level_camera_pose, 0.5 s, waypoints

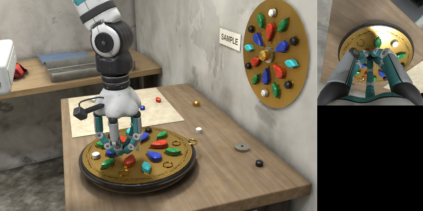R -99 378 676, 0 100 1, 13 -1 99, 15, tips 0 -15 147, 14 -4 147, 9 12 147, -9 13 146, -14 -5 147. Base. Camera 470, -1 38 93, 100 3 0
R475594419500600501513499599015t500500500i500500500m500500500r500500500l500500500 B500500500

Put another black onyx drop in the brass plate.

R477602410500600500513500599000t500505497i493502496m495493495r504495497l508503495
